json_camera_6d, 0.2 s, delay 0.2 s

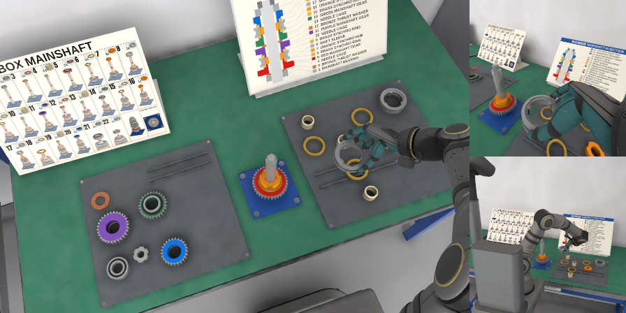R 257 -5 882, -50 55 67, -38 -84 40, 42, tips 12 1 105, 12 75 105, 5 38 53. Base. Camera 983, -5 -42 -91
{"arm": {"position": [0.257, -0.005, 0.882], "rotation": [-0.783, 0.054, -0.620, -0.375, -0.836, 0.401], "gripper": 0.042, "thumb": [0.012, 0.001, 0.105], "index": [0.012, 0.075, 0.105], "middle": [0.005, 0.038, 0.053]}, "base": [0.000, 0.000, 0.000]}

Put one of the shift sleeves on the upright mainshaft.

{"arm": {"position": [0.212, -0.017, 0.851], "rotation": [-0.653, 0.248, -0.715, -0.644, -0.678, 0.353], "gripper": 0.028, "thumb": [0.014, 0.024, 0.104], "index": [0.014, 0.054, 0.104], "middle": [0.006, 0.038, 0.053]}, "base": [0.000, 0.000, 0.000]}
